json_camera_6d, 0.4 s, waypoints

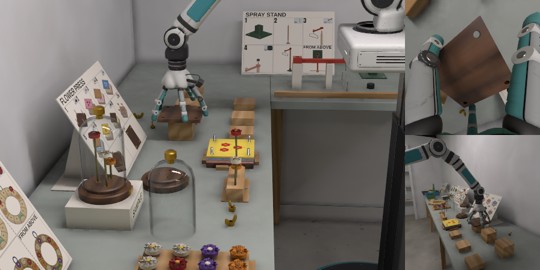R -80 -76 2024, 1 94 35, -100 -2 9, 158, tips 0 -90 146, 112 -37 130, 53 73 147, -53 73 147, -112 -36 129. Base. Camera 730, -1 -94 -35
{"arm": {"position": [-0.080, -0.076, 2.024], "rotation": [-0.095, 0.353, -0.931, -0.995, -0.022, 0.093], "gripper": 0.158, "thumb": [0.000, -0.090, 0.146], "index": [0.112, -0.037, 0.130], "middle": [0.053, 0.073, 0.147], "ring": [-0.053, 0.073, 0.147], "little": [-0.112, -0.036, 0.129]}, "base": [0.000, 0.000, 0.000]}

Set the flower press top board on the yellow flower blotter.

{"arm": {"position": [-0.079, -0.075, 2.024], "rotation": [-0.097, 0.352, -0.931, -0.995, -0.020, 0.096], "gripper": 0.156, "thumb": [0.000, -0.085, 0.146], "index": [0.113, -0.037, 0.129], "middle": [0.050, 0.069, 0.147], "ring": [-0.050, 0.069, 0.147], "little": [-0.112, -0.036, 0.129]}, "base": [0.000, 0.000, 0.000]}
